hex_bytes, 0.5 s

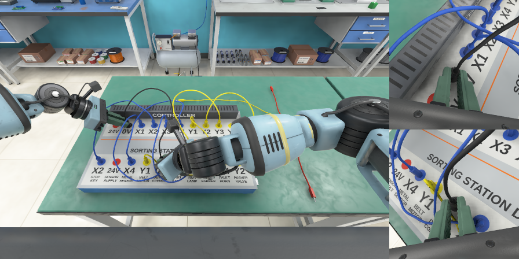R -95 448 244, -56 74 37, 64 11 76, 11. L -257 450 399, 64 73 24, 36 -1 -93, 11. Base. Head 0 51. Camera 1365, 0 78 63, 100 0 0

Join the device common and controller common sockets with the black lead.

800800800800800800FF28B37BC74B79F86F7A6FF2800800800800800
